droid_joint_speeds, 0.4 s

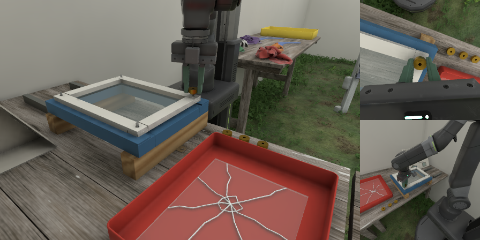R joints -38 21 103 0 56 -165, 400 187 126, 0 0 -100, -40 92 0, 25. Torso joints 413. Base. Camera 904 496 336, -73 -51 -46, -58 82 1

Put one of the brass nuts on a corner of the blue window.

[0.00, 0.02, 0.01, 0.00, -0.03, 0.80, 1.00, 0.000, 0.000, 0.000, 0.000]
